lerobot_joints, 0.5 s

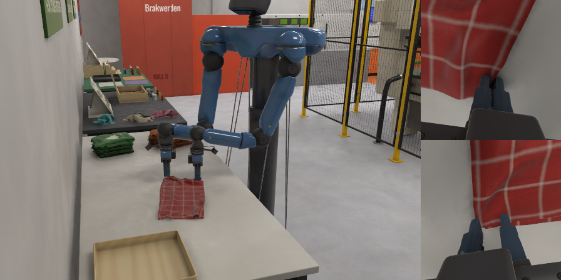R joints 2 7 103 0 -110 -129, 471 -226 41, 0 0 -100, 79 61 0, 26. L joints -48 14 89 -4 -102 -5, 385 -103 14, 6 4 -100, -79 -61 -8, 6. Torso joints 684. Base. Camera 1836 961 800, -79 -53 -31, -56 83 0
{"right_j1.pos": 1.7, "right_j2.pos": 6.9, "right_j3.pos": 102.7, "right_j4.pos": 0.3, "right_j5.pos": -109.7, "right_j6.pos": -129.1, "right_grip.pos": 27, "left_j1.pos": -48.5, "left_j2.pos": 13.5, "left_j3.pos": 88.8, "left_j4.pos": -4.5, "left_j5.pos": -101.7, "left_j6.pos": -4.9, "left_grip.pos": 7, "t1.pos": 684.2, "forward.pos": 0.0, "left.pos": 0.0, "turn_left.pos": 0.0}

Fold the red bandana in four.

{"right_j1.pos": 1.3, "right_j2.pos": 7.0, "right_j3.pos": 98.8, "right_j4.pos": 0.3, "right_j5.pos": -105.7, "right_j6.pos": -128.8, "right_grip.pos": 27, "left_j1.pos": -48.4, "left_j2.pos": 13.5, "left_j3.pos": 88.3, "left_j4.pos": -4.5, "left_j5.pos": -101.4, "left_j6.pos": -4.9, "left_grip.pos": 8, "t1.pos": 683.9, "forward.pos": 0.2, "left.pos": 0.1, "turn_left.pos": 0.0}
